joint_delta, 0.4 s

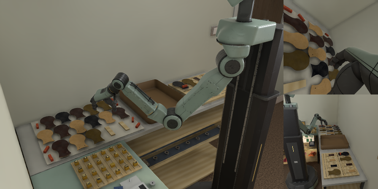R joints 40 32 102 -22 -94 -12, 523 -476 160, -25 -30 -92, 71 -71 4, 99, tips 19 -3 148, 31 116 150, 8 115 150, -13 48 80. Torso joints 593. Base. Camera 989 699 879, -47 -76 -45, -85 53 -2

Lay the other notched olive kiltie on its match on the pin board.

R500499501501500500499t500500500i500499500m500500500r500500500 B554500500
